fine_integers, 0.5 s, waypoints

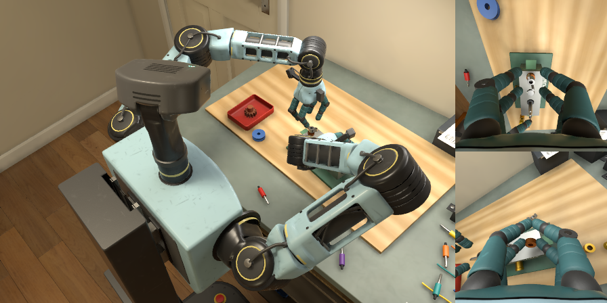R 516 -77 127, 79 -2 -61, -27 -90 -33, 0, tips 19 -5 131, 19 8 131, -19 15 131, -19 -17 131. L 531 81 135, 0 0 -100, 100 -8 0, 27, tips 19 21 131, 19 -22 131, -19 -22 131, -19 22 131. Base. Camera -168 -531 1033, 37 56 -75, 77 -63 -9
51597,-7706,12725,-25966,5962,-12907,0,1852,-457,13094,1857,833,13071,-1857,1525,13089,-1857,-1676,13091,53081,8069,13480,23029,21348,65,2664,1863,2130,13122,1857,-2154,13135,-1857,-2170,13133,-1857,2178,13104,0,0,0

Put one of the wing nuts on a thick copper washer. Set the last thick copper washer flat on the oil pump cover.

51912,-8192,12359,-25039,9838,-8951,0,1852,-88,12928,1857,536,12899,-1857,1025,12933,-1857,-1190,12958,53089,8082,13482,23071,21213,102,2670,1863,2097,13109,1857,-2099,13131,-1857,-2129,13120,-1857,2121,13097,-2,-14,-5
